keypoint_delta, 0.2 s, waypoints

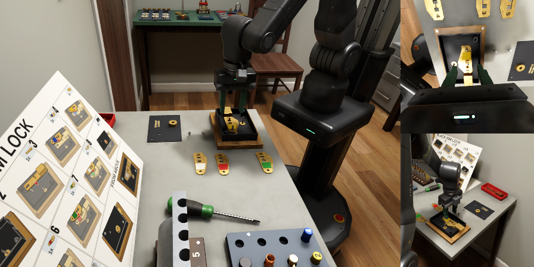R 109 406 701, 1 100 0, -99 1 -13, 47. Base. Camera 489, 2 58 81, 100 -3 0

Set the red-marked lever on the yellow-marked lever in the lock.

R487498449495502499503500501 B500500500
